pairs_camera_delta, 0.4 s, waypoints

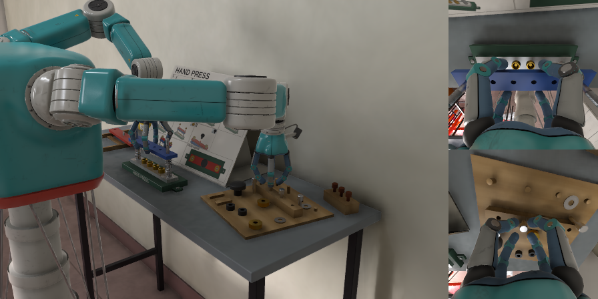R 118 76 1166, 1 94 33, -13 33 -94, 25, tips 0 -19 123, 19 0 123, 0 19 123, -19 0 123. L -208 -12 1320, 1 95 32, 99 3 -12, 67, tips 0 40 123, 41 0 123, 0 -41 123, -41 0 123. Base. Camera 506, -1 -95 -32

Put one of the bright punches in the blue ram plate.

R: position x=+1 y=+5 z=+1 rotation rx=+0.1 ry=+0.0 rz=+0.0 grip=-5 thumb thumb_x=+0 thumb_y=+5 thumb_z=+0 index index_x=-5 index_y=+0 index_z=+0 middle middle_x=+0 middle_y=-4 middle_z=+0 ring ring_x=+4 ring_y=+0 ring_z=+0 | L: grip=+1 thumb thumb_x=+0 thumb_y=+1 thumb_z=+0 index index_x=+0 index_y=+0 index_z=+0 middle middle_x=+0 middle_y=+0 middle_z=+0 ring ring_x=+0 ring_y=+0 ring_z=+0 | base forward=+0 left=+0 turn_left=+0.0
